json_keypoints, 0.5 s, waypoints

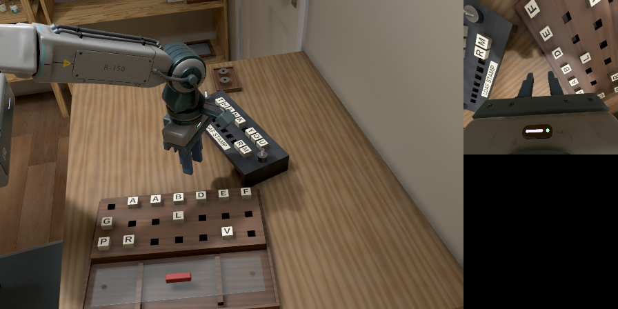R 555 -256 85, 0 0 -100, -67 -74 0, 30. Camera 449 -896 697, 21 70 -68, 95 -31 -2
{"arm": {"points": [555.0, -256.2, 204.9, 572.1, -237.9, 84.9, 538.6, -274.7, 84.9]}}

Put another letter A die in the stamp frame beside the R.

{"arm": {"points": [467.6, -291.4, 190.0, 473.4, -267.2, 70.0, 462.1, -315.8, 70.1]}}
